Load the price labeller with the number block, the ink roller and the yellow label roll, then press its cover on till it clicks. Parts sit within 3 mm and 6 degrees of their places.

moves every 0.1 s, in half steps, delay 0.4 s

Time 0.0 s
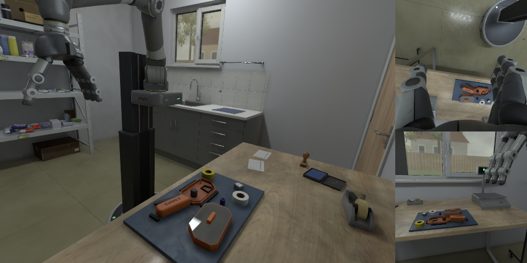C516 R398521402500600500547500588152t500408676i530590678m500590678r470590678e443424485

hold
B505500500
B518500500
B533500500
B544500500
B548500500
B543500500
B531500500
B515500500
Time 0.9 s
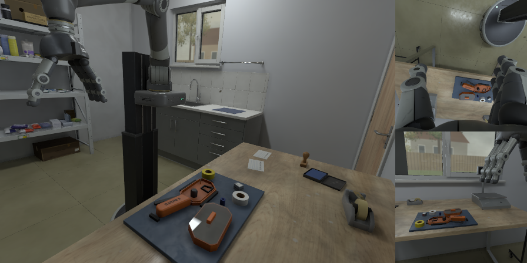C516 R412521394500600500547500588152t500408676i530590678m500590678r470590678e455424479

hold
hold
hold
hold
hold
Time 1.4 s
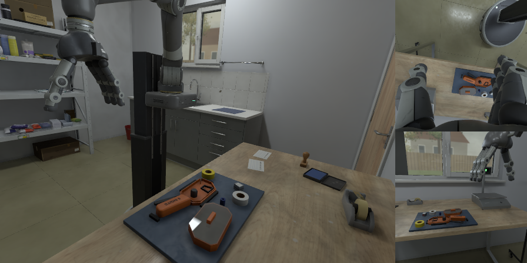C516 R422521389500600500547500588152t500408676i530590678m500590678r470590678e467424472

hold
hold
Ri500504498r500504498
Ri500515493r500515493
Ri500524487r500524487
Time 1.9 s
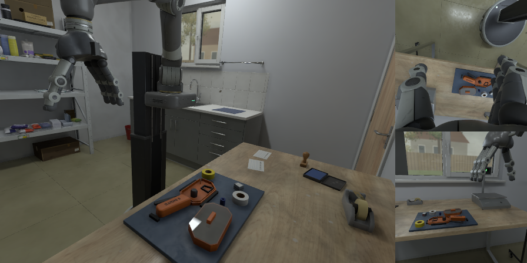C516 R421521389500600500547500588152t500408676i530590678m500590678r470590678e467424473

Ri500527483r500527483
Ri500521485r500521485
hold
hold
hold
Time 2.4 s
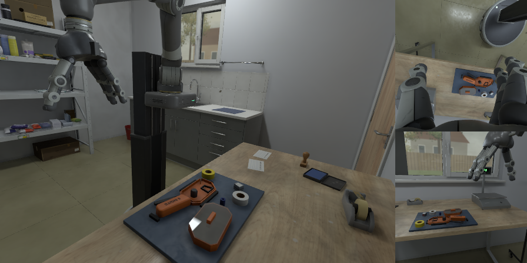C516 R421521389500600500547500588152t500407676i530612667m500590678r470612667e467424473

R504502500500498500500t500503500m500498500
R511506502500494500500t500511500m500489500
R527512505500482500500t500512500m500488500
R547520507500470500500t500510499m500489499
R568532510503458499500t500508499m500490499
R584542515503448499500t500507500m500489500
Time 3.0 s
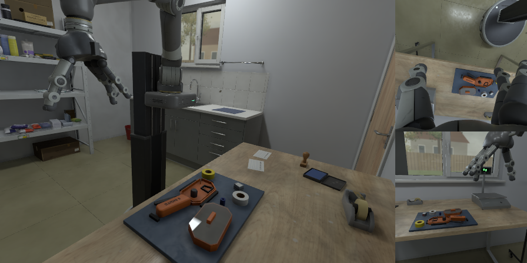C516 R422521389500600500546500589152t500409676i530624657m500589678r470624657e467424473

R596548515503440499500t500507500m500488500
R600548515502438501500t500507500m500488500
R599548517502438501500t500507500m500488500
R601548518503436499500t500508500m500488500
R600550515503436499500t500508499m500488500e520502502
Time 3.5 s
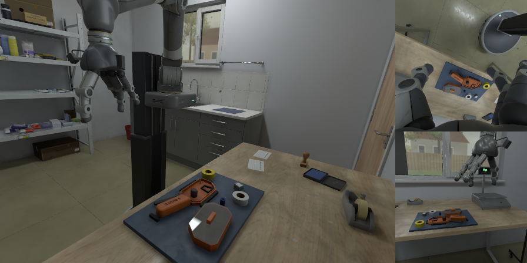C516 R439530392500600501509499600122t500424676i530624657m500569678r470624657e473422476

R600550515502438501500t500509500m500488500e520506498
R602548516502438501500t500509500m500488500
R601548518502438501500t500510500m500488500
R599548517502438501500t500510500m500488500
R599550517502436501500t500510500m500488500
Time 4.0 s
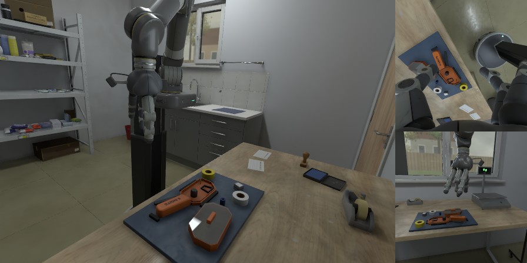C516 R467544396498600503449496586093t500435676i530624657m500551678r470624657e480423477

R600548515500438500500t500510500m500489500
R600548515500438500500t500511500m500495500
R599548517499438502500t500512500m500496500
R599550517499438502500t500512500e535528488
R599550517499438502500t500512500e533532487
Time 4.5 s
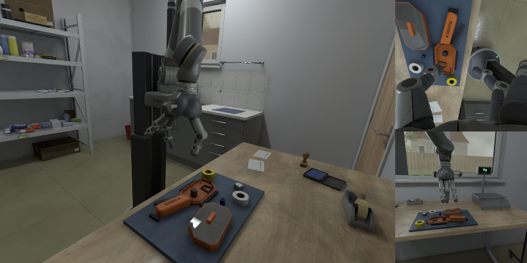C516 R495558401494600503409494540062t500448676i530624657m500533678r470624657e489427475

R598548516499438502500t500504500m500499500
R597546517500440500500t500508498i500498502m500486496r500498502
R593544515500444500500t500504500i500500499m500499500r500500499
R572536512497454501500t500505500m500502501
R552526510497466501500i500501499m500507502r500501499
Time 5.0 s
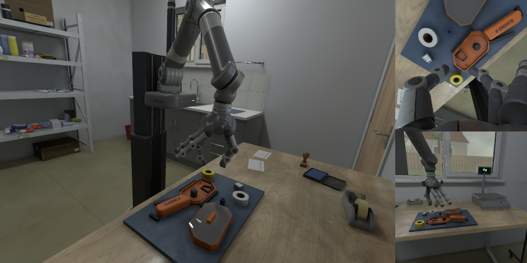C516 R525573406491600498404491475040t500464676i530624657m500528678r470624657e500436472

R531514507498480499500i500503497r500503497
R515508502501490498500i500503497r500503497
Rt500501500i500505496r500505496
Ri500503497r500503497
hold
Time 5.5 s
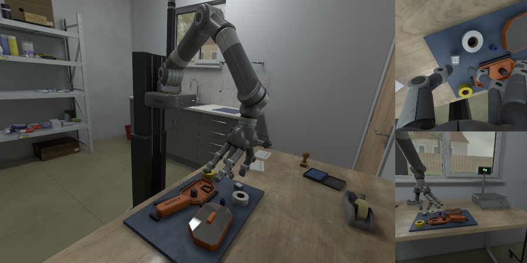C516 R543581409492599494420490440034t500469676i530621661m500526678r470621661e508444471

Ri500504496r500504496
hold
Ri500505496r500505496
Ri500505496r500505496
Ri500504496r500504496
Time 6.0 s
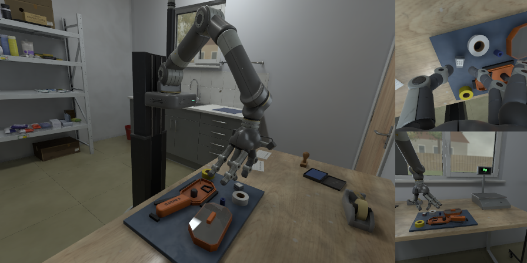C516 R544582409493600495422491438034t500470676i530620661m500527678r470620661e508444470

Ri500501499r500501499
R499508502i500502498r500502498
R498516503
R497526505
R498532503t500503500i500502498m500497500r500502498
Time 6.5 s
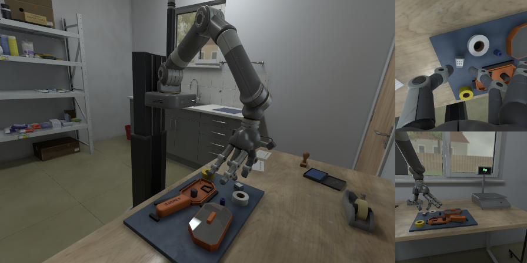C516 R544582409493600495422491438034t500470676i530622659m500527678r470622659e508444470

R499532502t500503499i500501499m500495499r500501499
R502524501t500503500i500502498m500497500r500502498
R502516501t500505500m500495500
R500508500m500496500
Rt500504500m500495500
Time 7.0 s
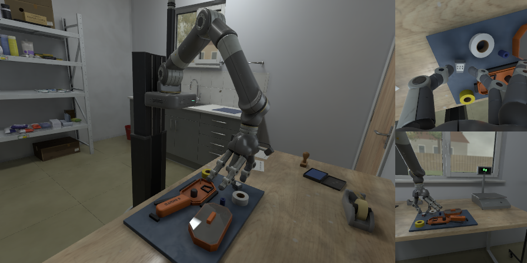C516 R544590410492600495422491438029t500472676i530622660m500524678r470622660e510448469

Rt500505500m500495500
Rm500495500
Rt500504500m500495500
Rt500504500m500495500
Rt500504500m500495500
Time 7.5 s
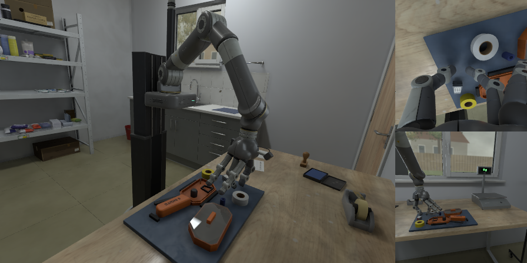C516 R544591410493600495422491438018t500477676i530622660m500519678r470622660e511450468

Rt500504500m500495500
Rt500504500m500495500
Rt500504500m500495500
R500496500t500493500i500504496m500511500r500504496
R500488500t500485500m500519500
